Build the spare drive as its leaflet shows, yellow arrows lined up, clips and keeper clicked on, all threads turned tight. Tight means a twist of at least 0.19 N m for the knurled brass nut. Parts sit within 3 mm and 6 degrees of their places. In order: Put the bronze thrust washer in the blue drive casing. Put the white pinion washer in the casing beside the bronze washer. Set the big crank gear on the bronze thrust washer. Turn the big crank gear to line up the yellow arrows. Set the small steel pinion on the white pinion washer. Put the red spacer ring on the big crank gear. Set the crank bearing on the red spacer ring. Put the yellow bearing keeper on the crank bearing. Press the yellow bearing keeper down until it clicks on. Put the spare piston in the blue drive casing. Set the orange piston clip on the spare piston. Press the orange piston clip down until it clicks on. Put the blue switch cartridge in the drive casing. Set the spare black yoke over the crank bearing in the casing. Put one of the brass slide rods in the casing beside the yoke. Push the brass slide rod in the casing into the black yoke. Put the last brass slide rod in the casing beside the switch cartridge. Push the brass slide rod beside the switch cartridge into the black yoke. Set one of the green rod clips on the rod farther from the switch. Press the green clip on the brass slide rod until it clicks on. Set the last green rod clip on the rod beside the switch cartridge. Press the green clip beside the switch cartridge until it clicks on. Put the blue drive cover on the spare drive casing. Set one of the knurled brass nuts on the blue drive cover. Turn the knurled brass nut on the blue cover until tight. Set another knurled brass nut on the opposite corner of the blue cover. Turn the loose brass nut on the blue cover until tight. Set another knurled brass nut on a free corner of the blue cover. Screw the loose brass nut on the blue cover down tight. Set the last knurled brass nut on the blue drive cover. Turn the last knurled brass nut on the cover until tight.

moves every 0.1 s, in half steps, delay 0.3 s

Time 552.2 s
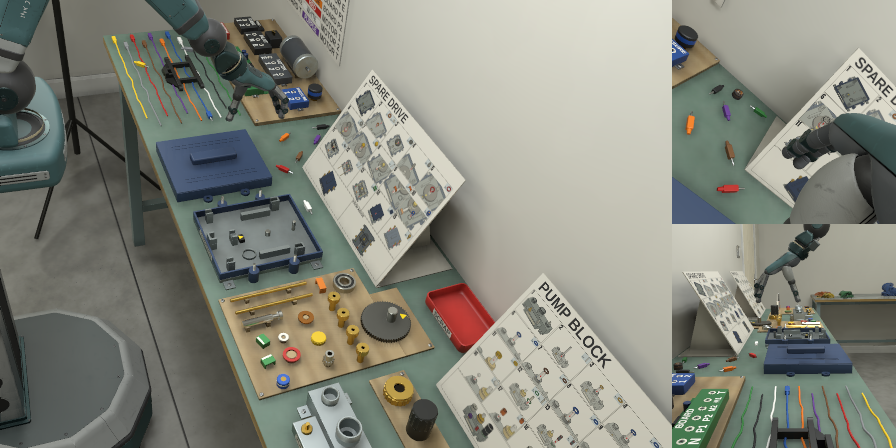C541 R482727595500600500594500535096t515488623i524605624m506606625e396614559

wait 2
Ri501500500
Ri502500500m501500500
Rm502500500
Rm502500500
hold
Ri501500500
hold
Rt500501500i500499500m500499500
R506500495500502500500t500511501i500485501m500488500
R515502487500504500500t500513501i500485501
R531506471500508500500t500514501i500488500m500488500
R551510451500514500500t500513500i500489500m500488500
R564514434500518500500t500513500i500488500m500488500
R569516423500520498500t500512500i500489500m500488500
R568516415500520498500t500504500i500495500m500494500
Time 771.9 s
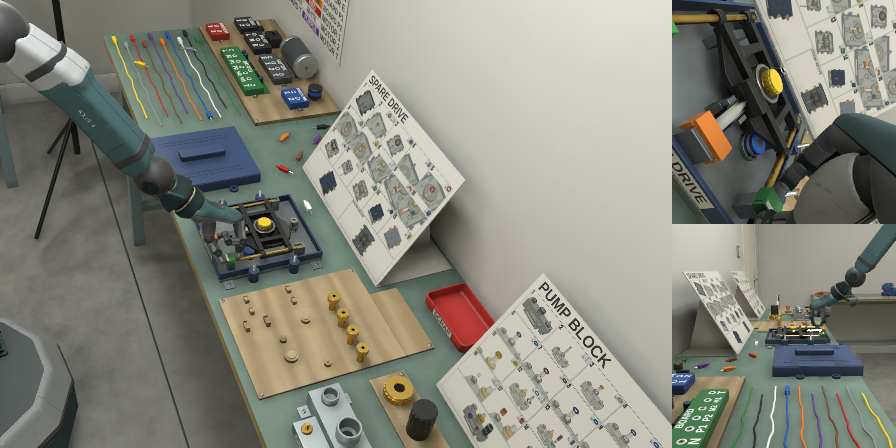C541 R477759513525591466590491542006t516530624i516560626m506544568e380648517

Ri500509500
Rt500501500i500507500m500500502
Rt500502500i500504499m500500502
Rm500500502
Rm500500502
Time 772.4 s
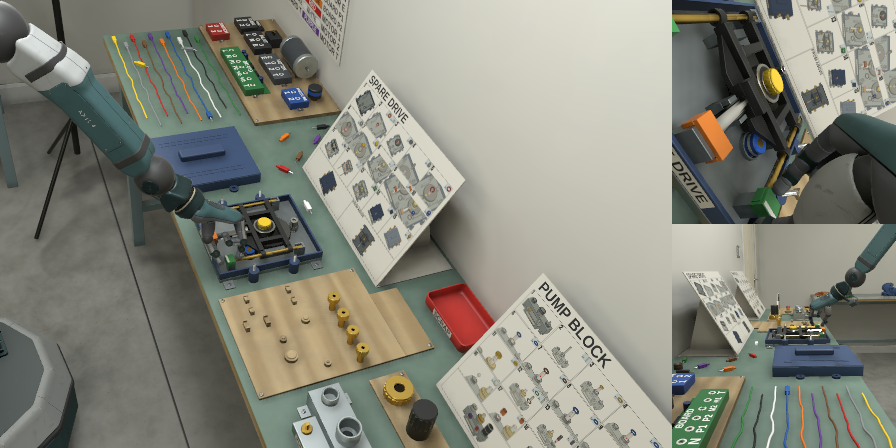C541 R477760513524591466590491542015t515525624i515567626m506544569e380648517

Ri500498501m500500502
Ri500497501m500500502
hold
R500494500i500497500m500500502
R498484500
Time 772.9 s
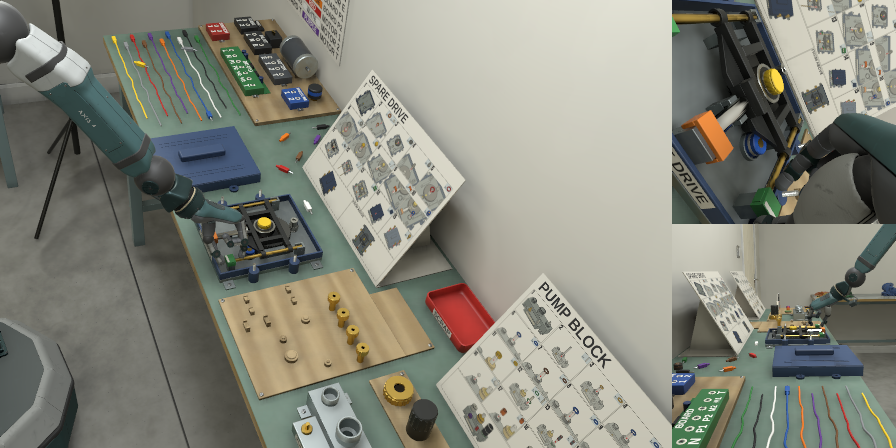C541 R477760513524591466590491542014t515527624i515569625m506544572e380648517

R498478498505506506500
R496480498513514515500
R496484496525526526500
R495488494532540535500
R493494493534546539500i500501500
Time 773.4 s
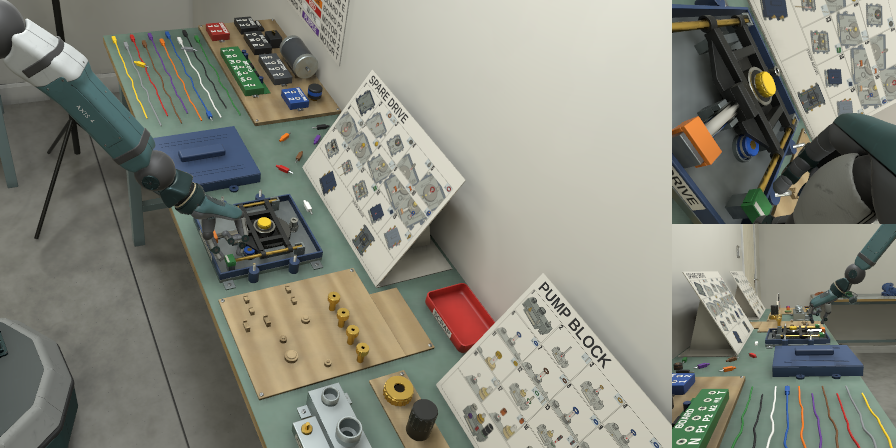C541 R477757513521592468592493540013t515527624i515566626m506544574e379646517

R493496495530548537500
R494500497523542532500
R494502497516532523500
R496506496509518513500
R498510498503508506500
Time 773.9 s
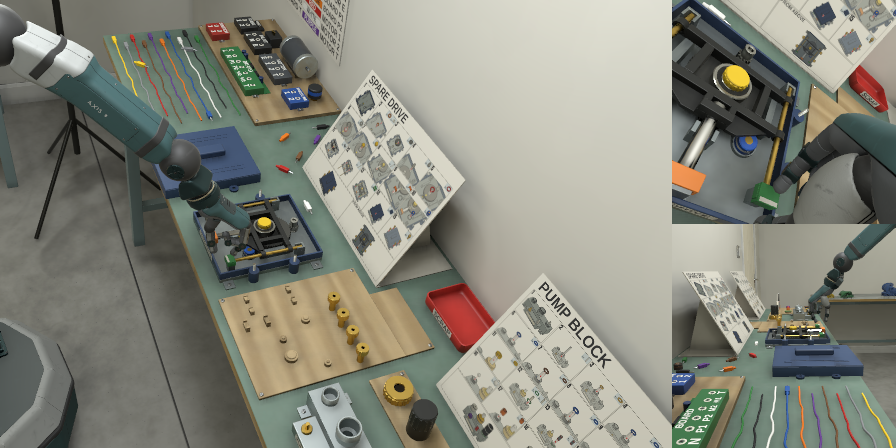C541 R474755513484599493599516505013t515527624i515567626m506544575e380648515

R500516498
R500518498
R498522500
R496524500
R494524501i499504501
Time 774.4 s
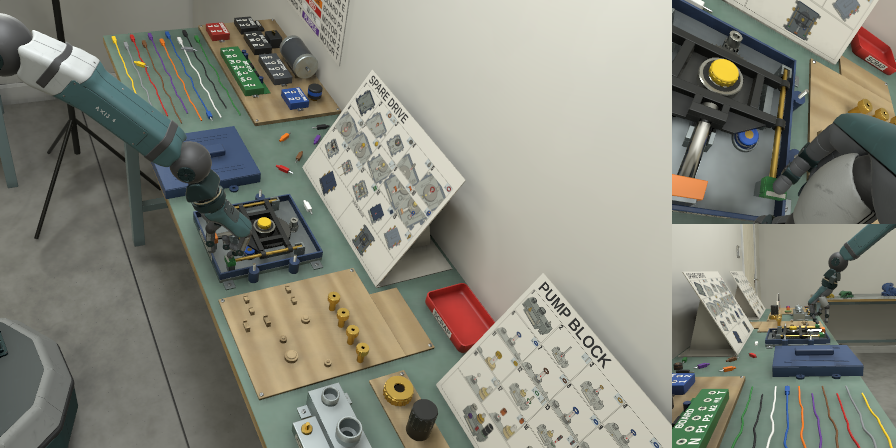C541 R473756513476597502597524494012t515527624i516565625m506544575e382652514

Ri499506501
R492522499i499507502
Ri499508502
Ri499509502
R492516499i498510503
R492506499i498511503
R494496499
R496488498i499510502
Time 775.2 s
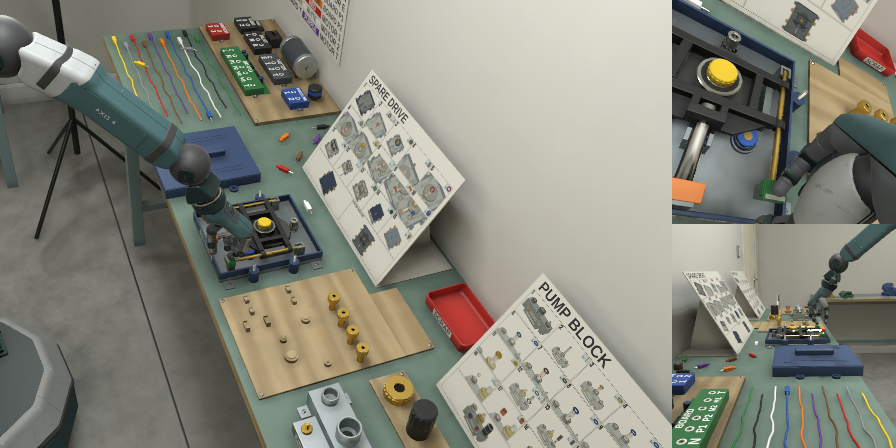C541 R474757513477597502597523494011t515527624i516563624m506544575e383653514

R500484498i499508501
Ri500500499
Ri501495499
Ri501494499
hold
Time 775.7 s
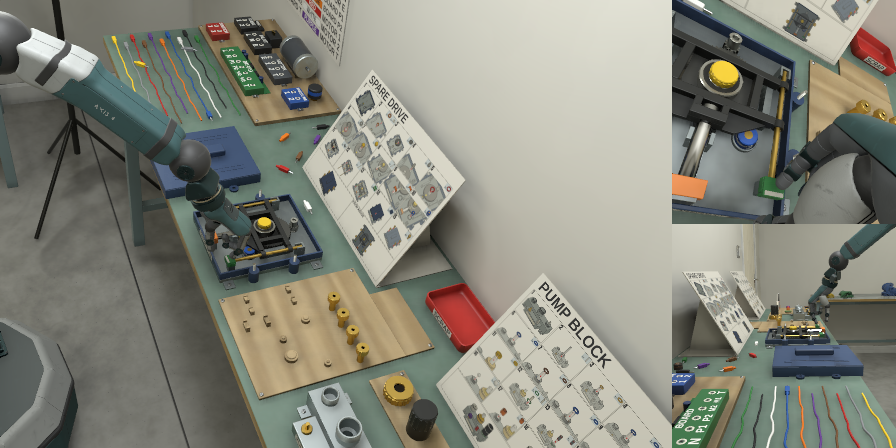C541 R473755513476597502597524494016t515527624i514573627m506544575e382651514

R500494500500500500500
R500484500
R500478500
R498476500
R498480500
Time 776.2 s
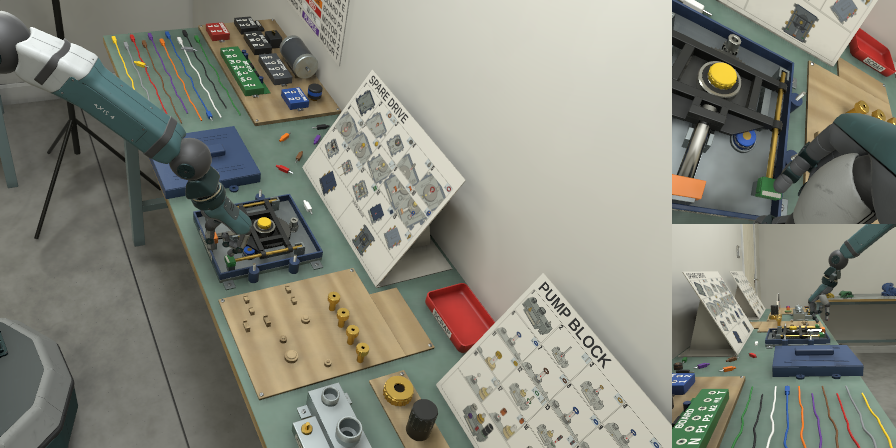C541 R473754513475597501597525494013t515527624i515567626m507544575e382651514

R500490500
hold
hold
hold
Rt500498500i499503500
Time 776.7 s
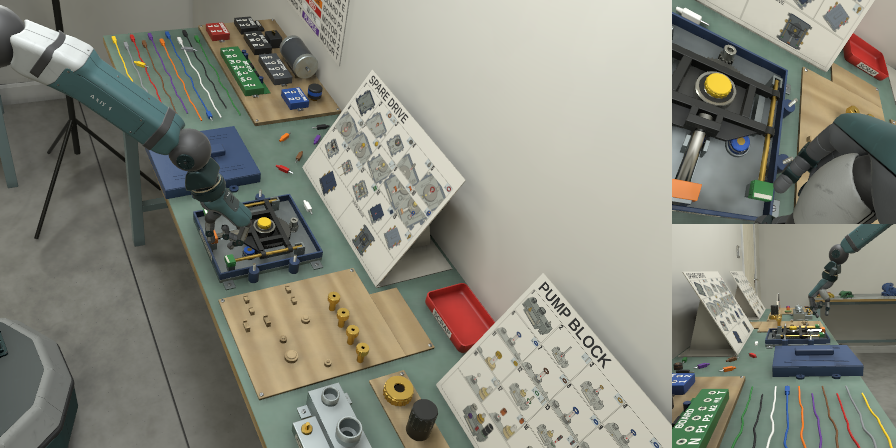C541 R473749513476597501597525494013t515527624i515567626m507544575e380648514

Rt500484502i499520500m499502509
Rt500461498i501541494m497526534
Rt500448487i503549486m496564538
Rt499456482i505537485m497578520
Rt498474485i505522487m501556500
Rt500490492i504511493m502525494
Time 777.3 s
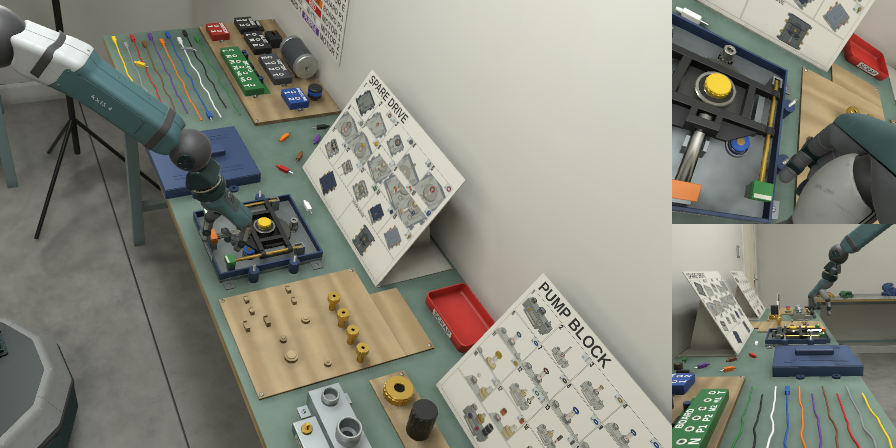C541 R473749513475597501597525494062t515500625i515598623m505557601e380648514

Rt501496495i502505496m501510495
Rt501498497
R499500506t501507506i500487510m500490509
R496500517500498498500t500512510i500488510m500489510
R490502537500494496500i500488509m500488509
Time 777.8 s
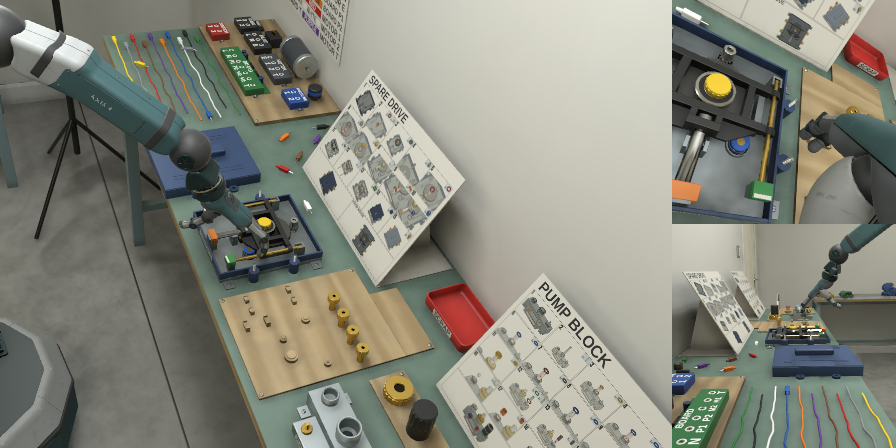C541 R473749513475597501597525495096t515465608i521629608m504627610e380648514

R482502562499490494500t500508506
R476504585501488494500t500503502i500495502m500498500
R473506597501486492500t500495496i500499500m500499500
R474506603501484492500t500497497
R472506605503484492500t500500499i500501500m500500501
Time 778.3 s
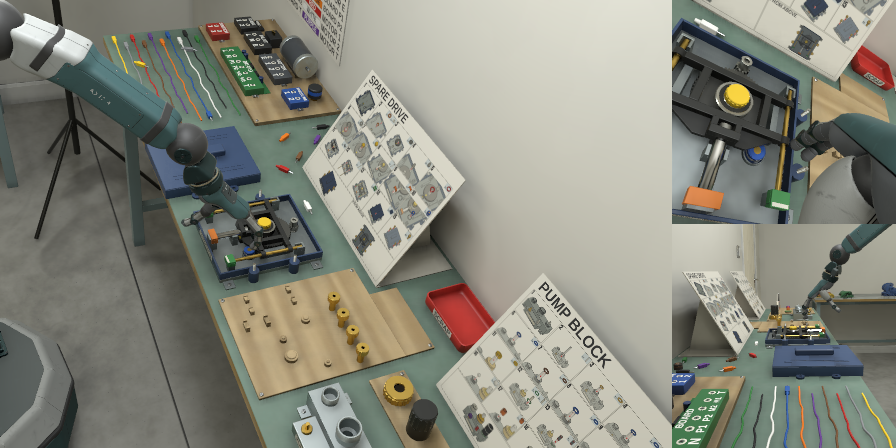C541 R471750520478598501598522498096t515476617i521616618m504616620e379646518

R472504605503484492500t500501501
R472506607503484492500t500502501
R472506607503484492500t500503502
R472506607505484491500t500509504i500493503m500496501
R470506607505484491500t500499500i500501500m500499500
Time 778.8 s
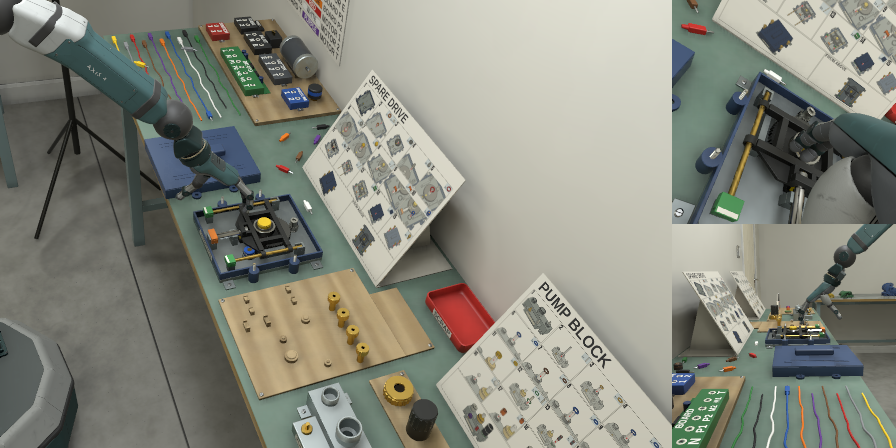C541 R465751546485599500598515512096t515476616i521615619m504616620e375641529

R470504607505484491500t500501501i500501500
R470506607505484491500t502498499i500503498m500502499
R472506605505484491500t501500500i500501499
R472506601505486493500t500499499m500501500
R473504595505486493500
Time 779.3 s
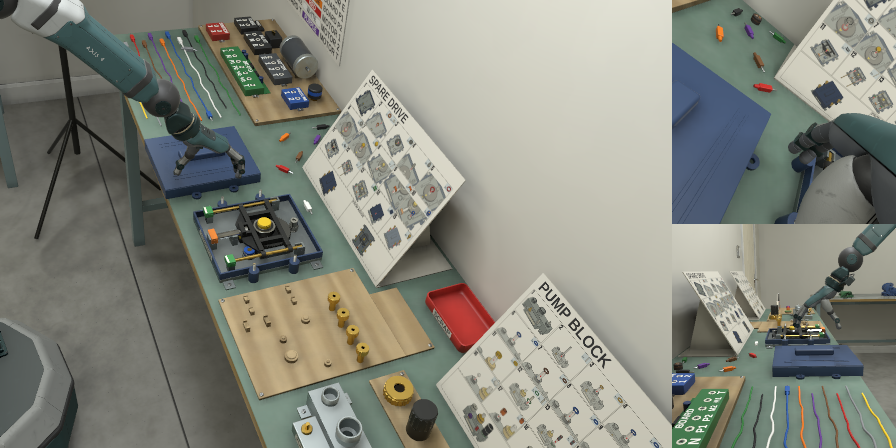C541 R457753576494600502596505529096t515479618i521614620m504614620e371641542

R479504576505488493500t499500500
R485504552
R491502529502496498500
hold
hold
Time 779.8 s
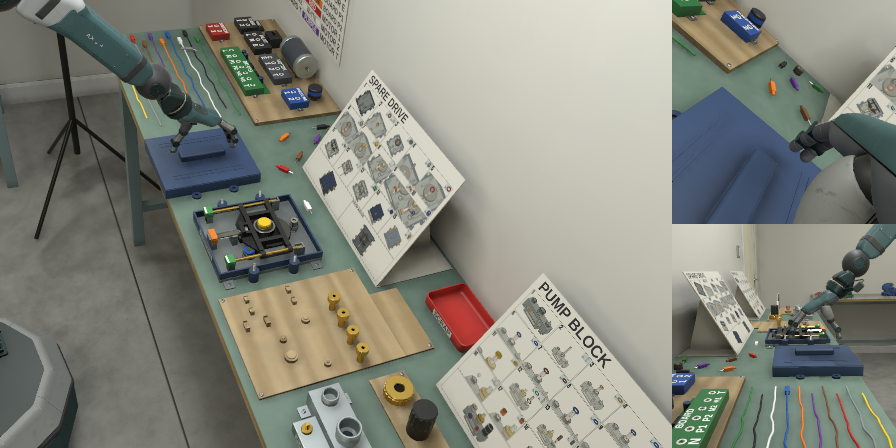C541 R452754597499600505592499540096t516479618i521615619m504616620e369643550

R498498502
hold
hold
R500508500
R500516500
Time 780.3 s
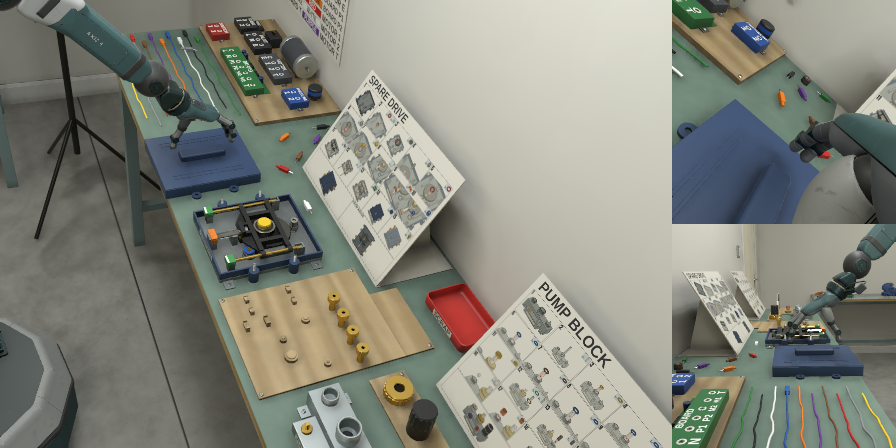C541 R451754601500600506591498541096t515479618i521615619m504616620e369643552

R500524500
R500526500
R500524498
R500518498
R500512500
